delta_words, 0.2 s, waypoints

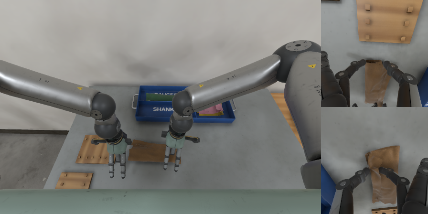R 54 631 224, -7 100 -1, -11 -1 -99, 20, tips 0 -20 145, 23 102 129, 0 17 146, -23 101 131. L -166 618 195, 0 100 -2, 5 2 100, 41, tips 0 30 145, 23 -103 129, 0 -28 147, -23 -103 129. Base. Head 0 54. Camera 670, 0 81 58, 100 0 0

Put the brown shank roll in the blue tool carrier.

R right 1 close 6t500504499i500499500m500495499r500501499 L right 0t500499500i500500500m500500500r500500500 B500500500 E499500
